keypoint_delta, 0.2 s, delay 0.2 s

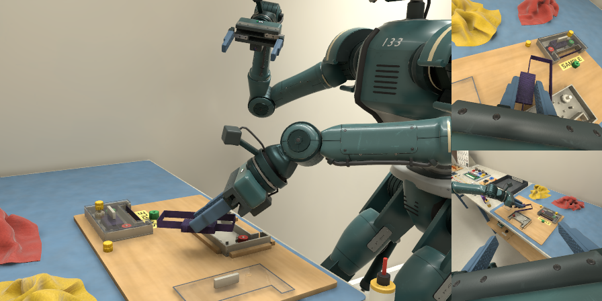R 56 13 1121, -28 47 -84, -96 -15 23, 110. L -38 279 700, -77 63 10, 12 0 99, 29. Base. Camera 350, 0 23 97, 100 -1 0

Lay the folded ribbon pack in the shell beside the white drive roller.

L506501490544499563510499585
